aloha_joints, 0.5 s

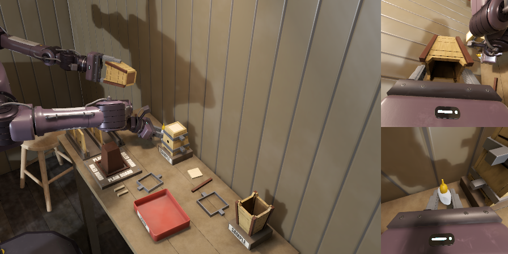R joints 85 17 -118 79 -42 -55 -22, 679 -110 25, 82 -22 -53, -25 -97 1, 28. L joints 74 67 -86 125 2 -11 3, 554 52 289, 68 -73 -10, -24 -9 -97, 80. Torso joints 724. Base. Camera -15 -1230 1037, 48 65 -59, 82 -57 4
[1.288, 1.175, -1.499, 2.179, 0.026, -0.189, 0.053, 0.73, 1.485, 0.299, -2.059, 1.373, -0.728, -0.965, -0.390, 0.26, 0.724, 0.000, 0.000, 0.000]

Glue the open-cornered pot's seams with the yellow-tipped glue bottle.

[1.268, 1.172, -1.508, 2.176, 0.084, -0.187, -0.038, 0.61, 1.505, 0.355, -1.977, 1.465, -0.827, -0.991, -0.343, 0.19, 0.724, 0.000, 0.000, 0.000]
